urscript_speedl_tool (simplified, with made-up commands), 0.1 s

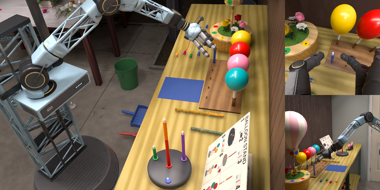R 304 923 1487, 79 60 -8, -10 -1 -100, 51, tips 0 -38 176, 30 125 157, 0 36 178, -30 124 157. Base. Camera 1890, -8 66 75, 99 12 0

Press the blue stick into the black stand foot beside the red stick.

speedl(in_tool([-0.013, 0.001, 0.023, 0.00, 0.00, 0.00]), a=5)
rq_move(172)
set_thumb([0.000, 0.024, 0.001])
set_index([0.000, 0.000, 0.000])
set_middle([0.000, -0.009, 0.001])
set_ring([0.000, 0.000, 0.000])
set_base([0.000, 0.000, 0.00])
